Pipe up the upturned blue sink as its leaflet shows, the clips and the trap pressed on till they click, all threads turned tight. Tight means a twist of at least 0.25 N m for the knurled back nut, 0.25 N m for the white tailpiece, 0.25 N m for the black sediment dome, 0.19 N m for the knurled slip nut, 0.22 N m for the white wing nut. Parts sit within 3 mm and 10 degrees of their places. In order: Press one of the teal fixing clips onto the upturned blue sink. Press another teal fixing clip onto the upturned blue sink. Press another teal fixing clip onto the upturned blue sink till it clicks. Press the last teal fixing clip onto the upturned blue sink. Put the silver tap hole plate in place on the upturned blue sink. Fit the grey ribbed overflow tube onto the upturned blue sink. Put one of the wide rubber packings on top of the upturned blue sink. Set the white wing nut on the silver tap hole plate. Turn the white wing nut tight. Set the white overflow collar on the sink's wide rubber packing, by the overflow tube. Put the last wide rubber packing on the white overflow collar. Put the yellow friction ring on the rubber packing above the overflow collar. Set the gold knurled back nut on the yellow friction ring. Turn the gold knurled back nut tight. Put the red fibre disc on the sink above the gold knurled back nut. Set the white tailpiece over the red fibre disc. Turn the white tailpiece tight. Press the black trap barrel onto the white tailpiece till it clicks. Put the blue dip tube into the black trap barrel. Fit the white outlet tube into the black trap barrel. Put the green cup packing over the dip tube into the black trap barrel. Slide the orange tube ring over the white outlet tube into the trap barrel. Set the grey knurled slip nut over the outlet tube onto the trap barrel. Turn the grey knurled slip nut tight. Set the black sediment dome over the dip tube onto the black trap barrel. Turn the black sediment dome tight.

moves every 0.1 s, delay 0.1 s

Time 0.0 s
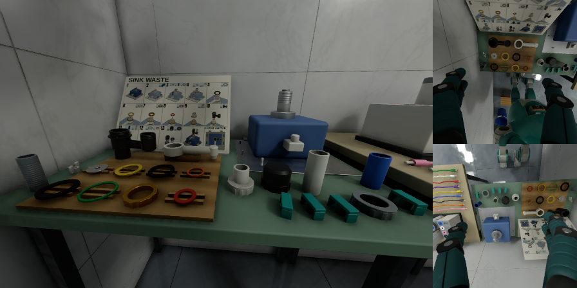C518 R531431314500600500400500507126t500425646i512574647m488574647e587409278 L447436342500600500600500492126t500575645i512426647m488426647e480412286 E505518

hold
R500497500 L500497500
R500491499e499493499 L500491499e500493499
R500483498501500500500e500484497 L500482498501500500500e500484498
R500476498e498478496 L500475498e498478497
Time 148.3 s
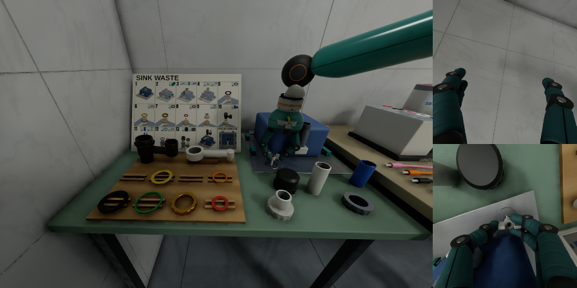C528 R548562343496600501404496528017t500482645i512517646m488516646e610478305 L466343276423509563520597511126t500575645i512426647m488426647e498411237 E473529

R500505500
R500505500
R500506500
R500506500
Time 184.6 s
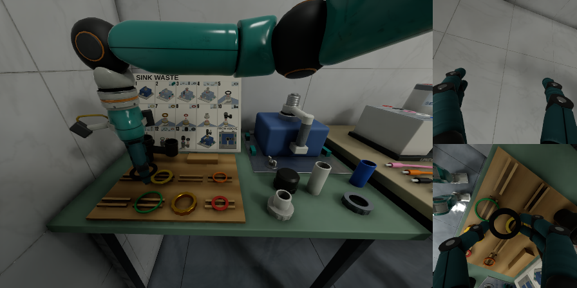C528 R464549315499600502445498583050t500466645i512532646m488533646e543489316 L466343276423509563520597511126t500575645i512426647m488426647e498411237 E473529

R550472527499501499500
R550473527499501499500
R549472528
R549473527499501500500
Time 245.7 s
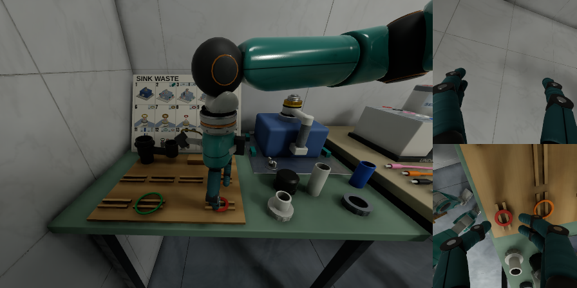C528 R501563302501600501520499598046t500468645i512531647m488531646e575498314 L464348275423509564521597511126t500575645i512426647m488426647e496416237 E473529

hold
R500500500
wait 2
R500501500
R500503499
R501505498
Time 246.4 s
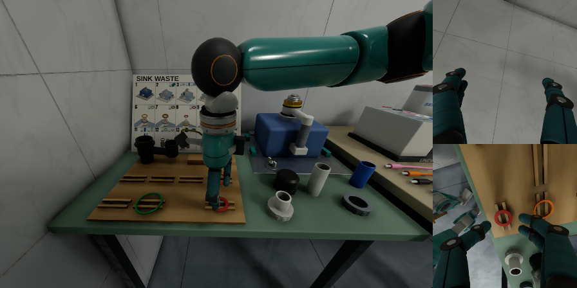C528 R501563302501600501520499598046t500468645i512531647m488531646e574498314 L464348275423509564521597511126t500575645i512426647m488426647e496416237 E473529

R501505498
R501505498500499500500
R501506498
R501506498
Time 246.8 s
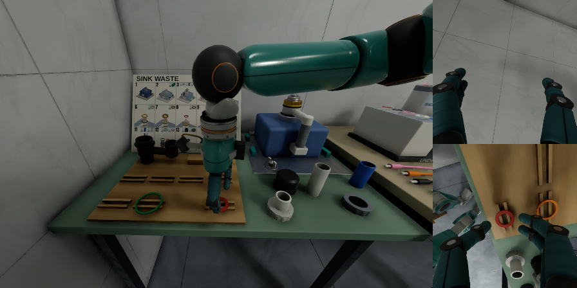C528 R501565301501600501519499598046t500468645i512531647m488531646e575499313 L464348275423509564521597511126t500575645i512426647m488426647e496416237 E473529

R501505498500500501500
R501505499
R500506500
R500506500
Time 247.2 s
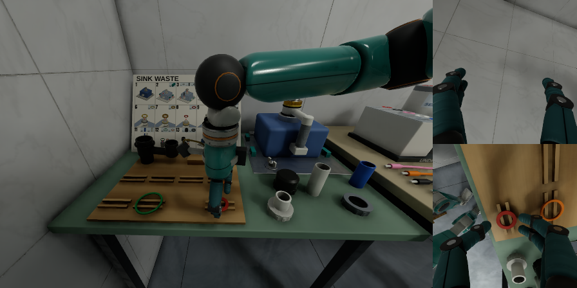C528 R502568300500600501519499598046t500468645i512531647m488531646e575501312 L464348275423509564521597511126t500575645i512426647m488426647e496416237 E473529

R500505500
R500505500
R500506500
R500505500
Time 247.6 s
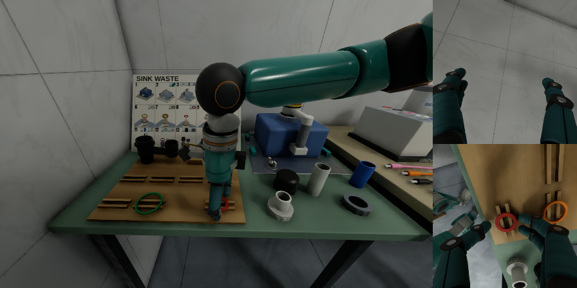C528 R502570301500600501519499598046t500468645i512531647m488531646e575502312 L464348275423509564521597511126t500575645i512426647m488426647e496416237 E473529

R500505500
R500500500
Rt500499501
hold
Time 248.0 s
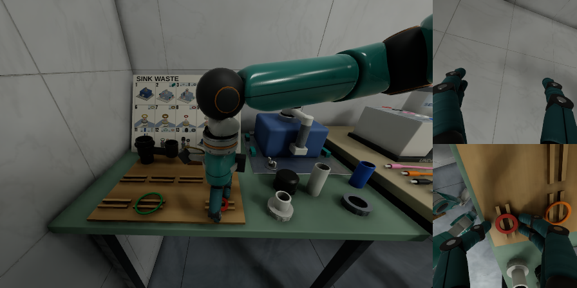C528 R502571300500600501519499598046t500468645i512531646m488531646e575502312 L464348275423509564521597511126t500575645i512426647m488426647e496416237 E473529

hold
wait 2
R500501500
R500502500t500504500i500496500m500496500
Rt500505500i500495500m500495500
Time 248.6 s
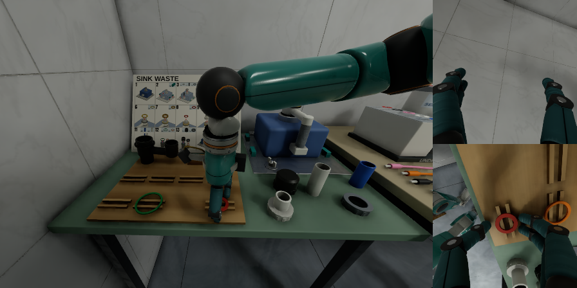C528 R502571300500600501519499598046t500468646i512531646m488530646e575502312 L464348275423509564521597511126t500575645i512426647m488426647e496416237 E473529

Rt500505500m500495500
Rt500505500i500495500m500495500
Rt500505500i500495500m500495500
Rt500505500i500495500m500495500
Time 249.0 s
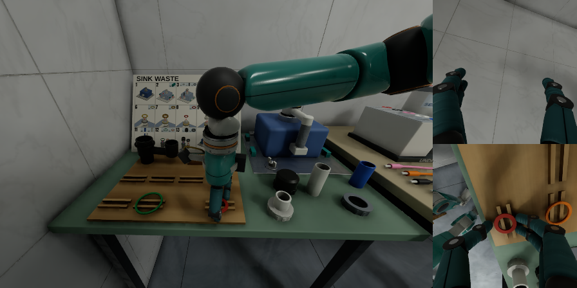C528 R502571300500600500519500598036t500471646i512524646m488524647e575502312 L464348275423509564521597511126t500575645i512426647m488426647e496416237 E473529

Rt500506500i500495500m500501500
Rt500502500i500499500m500499500
Rt500505498i500498499m500496499
Ri500497499m500495499
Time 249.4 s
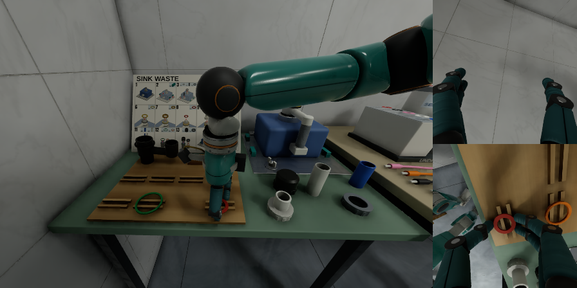C528 R501571300500600500519500598034t500472646i512523647m488524647e575502312 L464348275423509564521597511126t500575645i512426647m488426647e496416237 E473529

Rt500505499i500496499m500495499
hold
hold
R501498501
R503492503
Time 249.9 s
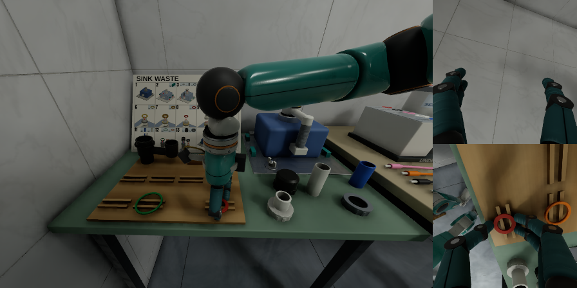C528 R502571301500600501519500598033t500473646i512523647m488523647e576502312 L464348275423509564521597511126t500575645i512426647m488426647e496416237 E473529

R507482509
R514473516
R522466525500501500500
R529463532
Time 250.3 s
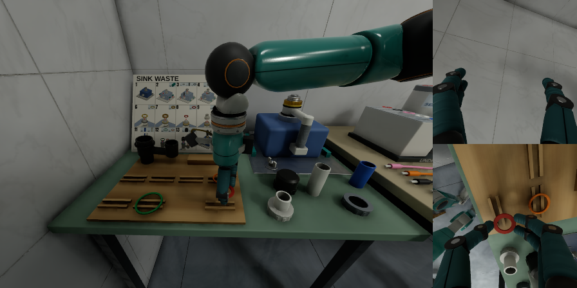C528 R508560308500600501520499598033t500473646i512523647m488523647e582494313 L464348275423509564521597511126t500575645i512426647m488426647e496416237 E473529

R532462536499502499500
R533462537
R533462538500501500500
R534462538500502500500
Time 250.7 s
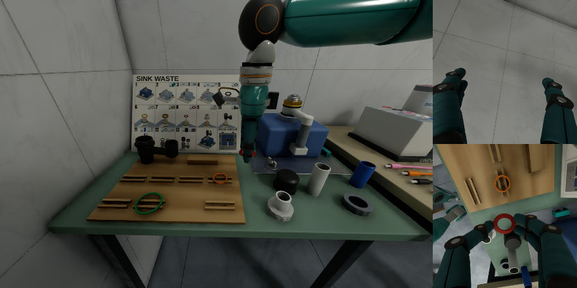C528 R522543324500600501522499598033t500473646i512523647m488523647e596479311 L464348275423509564521597511126t500575645i512426647m488426647e496416237 E473529

R535464539
R536466540500501500500e518473490
R537471541500501500500e515477491
R537475542500502500500e510483493
